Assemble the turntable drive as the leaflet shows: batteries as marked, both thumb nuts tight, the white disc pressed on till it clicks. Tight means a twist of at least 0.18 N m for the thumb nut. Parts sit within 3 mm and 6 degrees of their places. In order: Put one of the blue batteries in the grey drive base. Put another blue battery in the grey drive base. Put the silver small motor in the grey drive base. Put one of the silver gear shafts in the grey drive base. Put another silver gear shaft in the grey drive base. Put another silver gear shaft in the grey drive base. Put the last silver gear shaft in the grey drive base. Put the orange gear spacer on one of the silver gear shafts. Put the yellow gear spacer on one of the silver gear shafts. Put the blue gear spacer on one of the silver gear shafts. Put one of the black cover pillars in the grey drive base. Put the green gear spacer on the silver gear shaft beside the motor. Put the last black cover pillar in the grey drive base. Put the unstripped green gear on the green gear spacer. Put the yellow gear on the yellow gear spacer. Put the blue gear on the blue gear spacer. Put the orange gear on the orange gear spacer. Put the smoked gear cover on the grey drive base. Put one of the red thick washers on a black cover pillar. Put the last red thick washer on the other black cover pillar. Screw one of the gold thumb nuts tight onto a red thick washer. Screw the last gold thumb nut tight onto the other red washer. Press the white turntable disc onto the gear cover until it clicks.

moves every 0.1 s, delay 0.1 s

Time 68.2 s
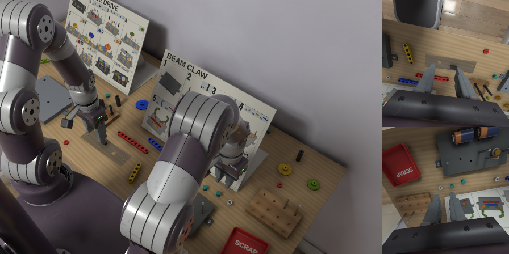C551 R528723382498600500423499563022e507611344 L427724427500600500423500563045e421604399

R558503492
R557503492
R557503492500500498500
R555505492
R551509493
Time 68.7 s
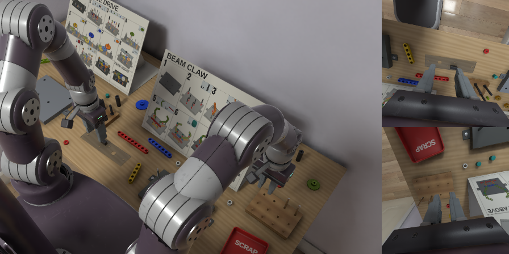C551 R558724378499600500423499563022e524618343 L427724427500600500423500563045e421604399

R535515495
R517521497
R504517499
hold
R499501499
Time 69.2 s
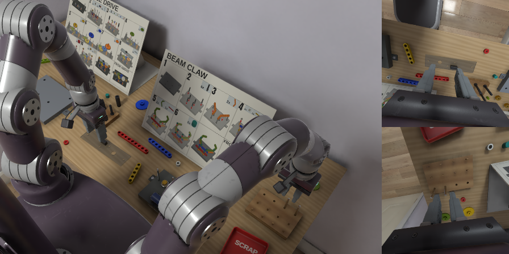C551 R573732377499600499423500563022e534627345 L427724427500600500423500563045e421604399

hold
hold
R500499500
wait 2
R500499500
hold
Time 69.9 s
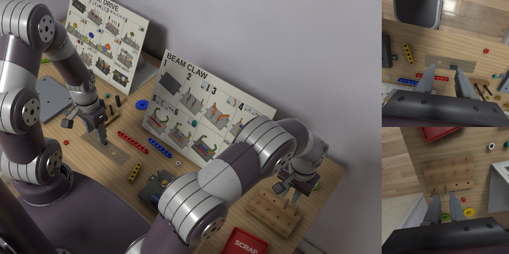C551 R573732377500600499423500563022e534627345 L427724427500600500423500563045e421604399

hold
hold
R499505499
R499512499
R499516499
R499516499
